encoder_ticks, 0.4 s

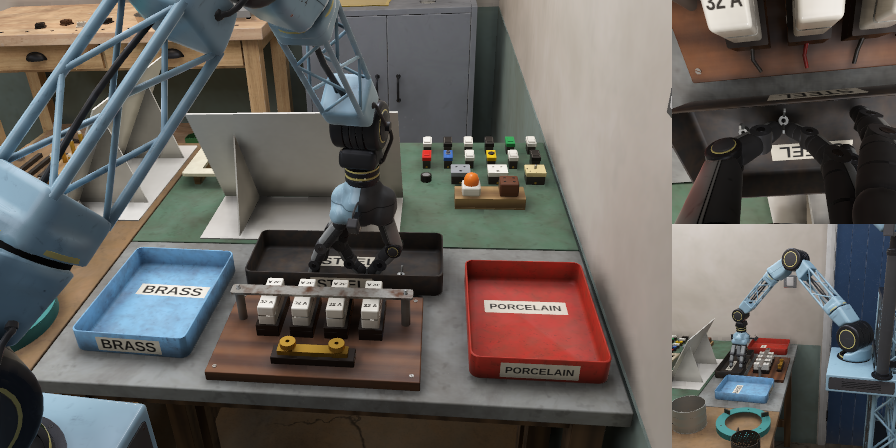R joints 34 45 16 97 -17 40 -94, 710 -265 15, 0 0 -100, 8 100 0, 3, tips 0 -15 175, 30 95 176, 0 11 178, -30 95 176. Torso joints 469. Camera -278 -450 686, 84 20 -50, 20 -98 -6
2430,2558,2229,3153,1849,2507,975,3,0,-15,175,30,95,176,0,11,178,-30,95,176,469

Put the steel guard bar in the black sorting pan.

2408,2455,2188,3209,1933,2538,1173,31,0,-31,175,30,117,163,0,27,178,-30,117,163,469
